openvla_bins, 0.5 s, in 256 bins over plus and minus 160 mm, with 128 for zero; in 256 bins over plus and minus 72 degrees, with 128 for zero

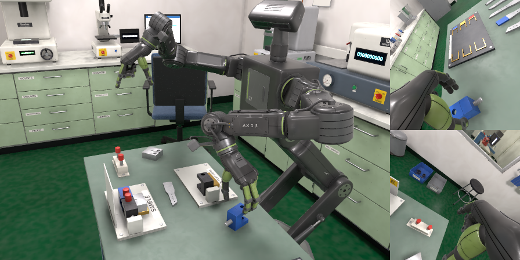R -213 -162 1129, -1 92 40, -94 12 -31, 72, tips 15 -12 123, 15 105 124, 6 43 75, -10 40 66, -21 39 60. L 114 197 882, -1 92 40, -68 -30 67, 58, tips 15 -10 124, 24 -83 125, 7 -83 125, -10 -40 66, -21 -40 60. Base. Camera 611, 2 -92 -40

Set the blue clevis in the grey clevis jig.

128 128 128 128 128 128 190 128 128 128 128 128 128 128 128 128 128 128 128 128 128 128 127 148 137 127 127 128 109 128 122 128 128 136 128 128 136 128 128 128 128 128 128 128 128 128 128
